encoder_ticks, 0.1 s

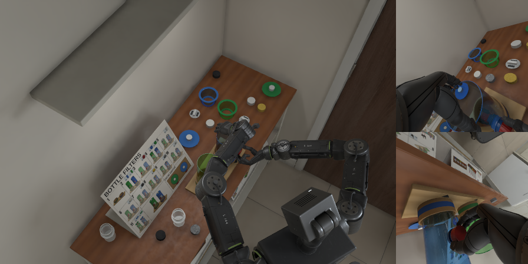R joints 75 54 -103 99 -13 12 -39, 576 -108 114, 85 53 0, -41 66 -62, 28, tips 12 15 105, 20 56 106, 6 56 106, -9 34 55, -18 32 50. L joints 99 -3 -104 60 68 -72 79, 635 -76 193, 0 0 -100, -99 -16 0, 81, tips 13 10 103, 18 -87 105, 3 -88 105, -11 -85 103, -24 -85 87. Torso joints 706. Base. Camera -113 482 1704, 46 -25 -85, -47 -88 0
2898,2659,882,3177,1901,2187,1606,28,12,15,105,20,56,106,6,56,106,-9,34,55,-18,32,50,3169,2010,869,2735,2821,1229,2949,81,13,10,103,18,-87,105,3,-88,105,-11,-85,103,-24,-85,87,706,0,0,2048

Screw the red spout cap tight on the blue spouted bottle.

2711,2637,1070,3062,2126,2413,1591,9,15,43,97,18,41,101,5,44,100,-9,34,52,-18,32,48,3168,2011,868,2736,2819,1231,2950,70,12,-5,106,18,-79,107,4,-84,106,-9,-83,103,-23,-86,87,706,0,0,2048
